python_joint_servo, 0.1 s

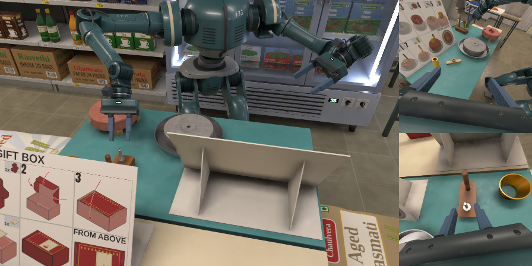R joints -48 106 37 104 -115 47 53, 537 -455 113, 63 -15 -76, -22 -98 1, 40. L joints 57 46 -32 87 -66 87 -56, 504 181 213, 2 -85 -52, -100 0 -4, 110. Torso joints 315. Base. Camera 1326 -375 722, -77 17 -62, 22 98 0
right.servo_j([-0.837, 1.851, 0.644, 1.817, -2.006, 0.819, 0.921])
right.gripper.move(0.040)
left.servo_j([0.997, 0.803, -0.559, 1.526, -1.152, 1.519, -0.973])
left.gripper.move(0.110)
torso.move(0.315)
base.move(0.000, 0.000, 0.000)

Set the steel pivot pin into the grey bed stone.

right.servo_j([-0.844, 1.855, 0.643, 1.810, -2.006, 0.810, 0.921])
